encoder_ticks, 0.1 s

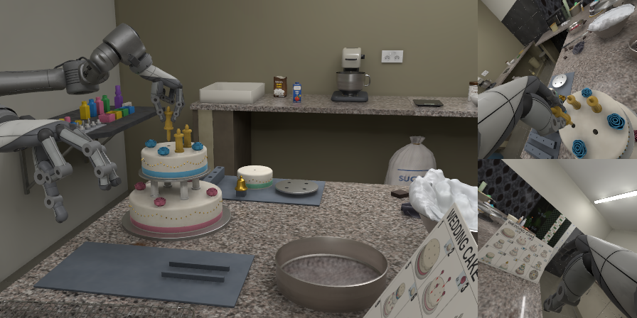R joints 76 97 -69 101 -142 55 -105, 686 -563 322, 49 -29 -82, 71 -41 57, 89, tips 10 -2 134, 26 103 135, 7 104 135, -11 44 71. L joints 78 49 -55 103 54 -102 83, 726 183 292, 0 0 -100, -93 -38 0, 9, tips 16 -36 134, 27 -61 136, 6 -61 135, -11 -46 60. Torso joints 732. Base. Camera 875 -1222 547, 3 96 -26, 100 -4 -1
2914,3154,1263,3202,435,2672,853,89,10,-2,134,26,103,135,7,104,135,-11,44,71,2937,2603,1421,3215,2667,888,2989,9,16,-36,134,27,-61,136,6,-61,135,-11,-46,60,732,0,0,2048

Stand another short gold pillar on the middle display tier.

2914,3154,1263,3202,435,2672,853,89,10,-1,134,26,103,135,7,104,135,-11,44,71,2935,2604,1421,3215,2667,889,2988,0,17,-53,128,24,-49,131,6,-55,132,-11,-46,60,732,0,0,2048
